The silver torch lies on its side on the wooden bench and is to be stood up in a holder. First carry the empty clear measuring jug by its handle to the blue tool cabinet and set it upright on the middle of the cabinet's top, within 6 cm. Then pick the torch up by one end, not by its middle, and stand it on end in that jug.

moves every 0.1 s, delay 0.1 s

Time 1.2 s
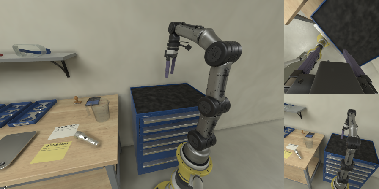C529 R545554402500600500556500583080e569514337

hold
R494502500500499501500
R484505499501498502500
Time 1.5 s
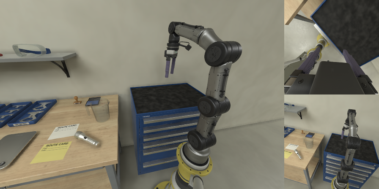C529 R545554402500600500555500583080e569514337

R472509499502496502500
R462511499502495503500
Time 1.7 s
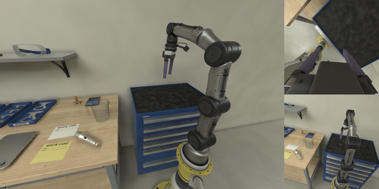C529 R541555402498600501554500584080e569514337

R455514498502494504500
R451515498503493505500
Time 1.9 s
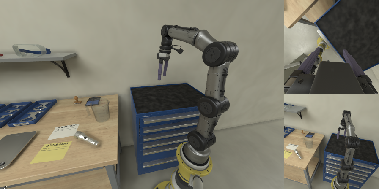C529 R531558402496600502550500587080e567514338

R450515498503493506500
R449516498502493506500
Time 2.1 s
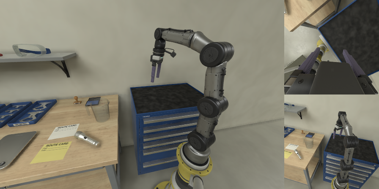C529 R520561401492600504545499589080e565514339

R449516498502493506500
R448515498502493506500
